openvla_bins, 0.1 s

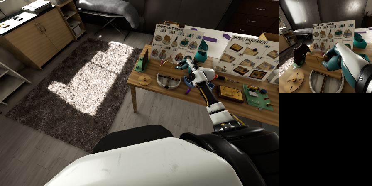R 278 -200 746, -65 1 76, 35 -88 31, 0, tips 14 38 123, 20 53 126, 3 52 124, -13 50 122, -28 50 109. Base. Head -11 59. Camera 721, 0 -52 -86

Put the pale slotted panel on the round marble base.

131 128 134 129 123 121 0 128 128 128 128 128 128 128 128 128 128 128 128 128 128 128 128 128 128 128 128
